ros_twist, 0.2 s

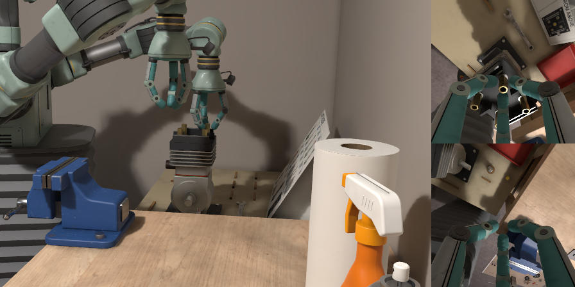R 399 -216 349, 0 0 -100, -25 -97 0, 16, tips 0 -16 147, 14 9 147, -14 8 146. L 522 47 254, 1 1 -100, 91 -41 0, 21, tips 0 18 147, 16 -9 147, -16 -9 146. Base. Camera 314 -1334 494, 16 97 -21, 99 -16 3

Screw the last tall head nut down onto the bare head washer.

right_twist: {linear: {x: 0.000, y: 0.000, z: 0.000}, angular: {x: 0.00, y: 0.00, z: 0.00}}
right_gripper: {position: 0.016}
right_thumb: {thumb_x: 0.000, thumb_y: 0.000, thumb_z: 0.000}
right_index: {index_x: 0.000, index_y: 0.000, index_z: 0.000}
right_middle: {middle_x: 0.000, middle_y: 0.000, middle_z: 0.000}
left_twist: {linear: {x: -0.002, y: -0.003, z: 0.000}, angular: {x: -0.03, y: -0.01, z: 1.93}}
left_gripper: {position: 0.022}
left_thumb: {thumb_x: 0.000, thumb_y: 0.007, thumb_z: 0.003}
left_index: {index_x: 0.000, index_y: 0.000, index_z: 0.000}
left_middle: {middle_x: 0.000, middle_y: 0.000, middle_z: 0.000}
cmd_vel: {linear: {x: 0.000, y: 0.000}, angular: {z: 0.00}}
